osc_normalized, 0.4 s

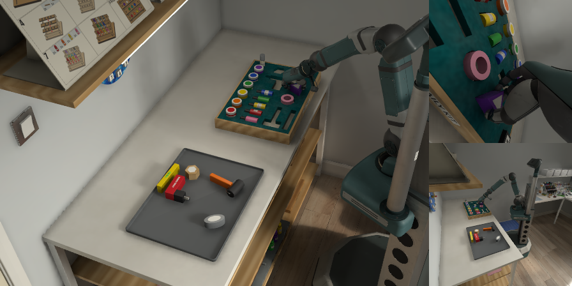R 589 -56 69, 21 -45 -87, 86 50 -5, 33, tips 15 17 125, 22 73 125, 3 58 126. Base. Camera -615 1258 1338, 60 -45 -66, -63 -77 -6

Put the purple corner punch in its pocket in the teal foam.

[0.001, 0.000, -0.013, 0.000, 0.000, 0.000, 0.61, 0.000, 0.000, 0.000, 0.000, 0.000, 0.000, 0.000, 0.000, 0.000, 0.000, 0.000, 0.000]
